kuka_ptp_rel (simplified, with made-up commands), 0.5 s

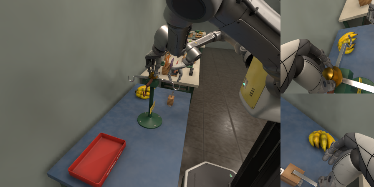R joints 59 94 -70 128 -125 52 -114, 492 -345 190, 0 0 -100, 100 -1 0, 36, tips 14 25 134, 26 77 135, 7 77 135, -10 43 71. L joints 116 50 -108 122 68 -35 65, 581 -24 338, 0 1 -100, -69 72 1, 25, tips 15 -30 134, 26 -71 136, 6 -71 136, -11 -47 60. Torso joints 710. Base. Camera 387 704 616, 30 -82 -48, -93 -36 3

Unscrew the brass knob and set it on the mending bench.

R: PTP_REL {A1 0.08, A2 0.07, A3 0.01, A4 -0.04, A5 0.19, A6 -0.03, A7 -0.14}
R: GRIP(36.0)
L: PTP_REL {A1 5.42, A2 -12.77, A3 2.14, A4 -1.39, A5 7.91, A6 -35.48, A7 55.70}
L: GRIP(9.7)
SET_torso({t1 -0.9})
